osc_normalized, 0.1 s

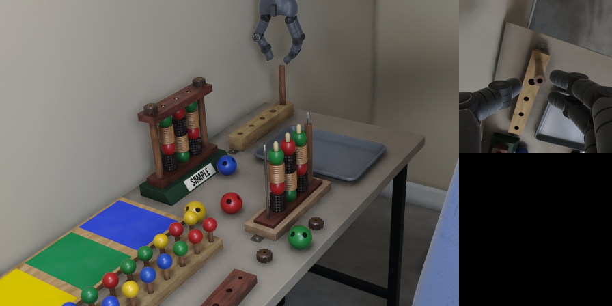R 942 -459 195, 1 1 -100, -93 -38 -1, 34, tips 0 -29 176, 15 27 178, -15 28 178. Base. Camera -247 945 840, 63 -62 -46, -73 -68 -7

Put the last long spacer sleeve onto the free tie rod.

[-0.003, 0.001, -0.042, 0.000, 0.000, 0.000, 0.56, 0.000, 0.000, 0.000, 0.000, 0.000, 0.000, 0.000, 0.000, 0.000, 0.000, 0.000, 0.000]
